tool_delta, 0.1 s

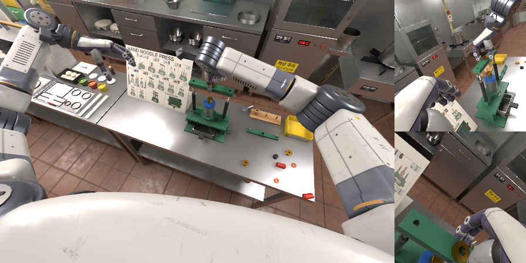R 59 436 499, 0 100 0, 34 0 94, 28, tips 14 25 124, 24 68 125, 6 68 125, -11 42 56, -22 42 51. L -290 361 500, 39 90 -21, -84 26 -47, 90, tips 15 6 124, 20 -99 125, 4 -99 125, -12 -99 121, -28 -99 105. Base. Head 9 58. Camera 1504, 0 85 53, 100 0 0

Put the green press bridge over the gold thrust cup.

R501500503500499501485t504533487i498482494m500484493r500500500l500500500 L500500500500500500501t500500500i500499500m500501500l500501500 B500500500 E500500
